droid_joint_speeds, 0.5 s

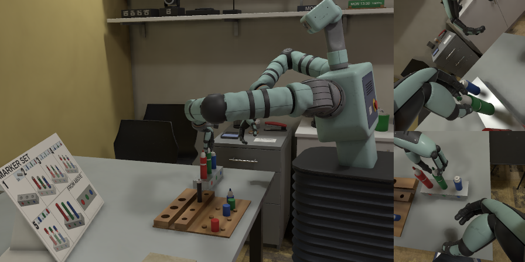R joints 105 55 -98 123 -109 47 -72, 394 1 172, -46 62 -64, 77 -8 -63, 44, tips 13 11 104, 20 68 105, 6 67 105. L joints 82 59 -76 97 -89 55 130, 526 108 138, 2 1 -100, -17 99 1, 14, tips 12 -23 105, 20 -51 105, 5 -50 105. Torso joints 195. Base. Camera -231 1541 610, 48 -85 -24, -88 -48 -3

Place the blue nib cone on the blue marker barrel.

[0.00, 0.00, 0.00, 0.00, 0.00, 0.00, 0.01, 0.46, 0.000, 0.000, 0.000, 0.000, 0.000, 0.000, 0.000, 0.000, 0.000, 0.06, 0.20, 0.06, 0.21, 0.04, 0.08, 0.04, 0.63, 0.002, 0.009, 0.000, 0.000, -0.017, 0.000, 0.000, -0.019, 0.000, 0.000, 0.000, 0.000, 0.000]
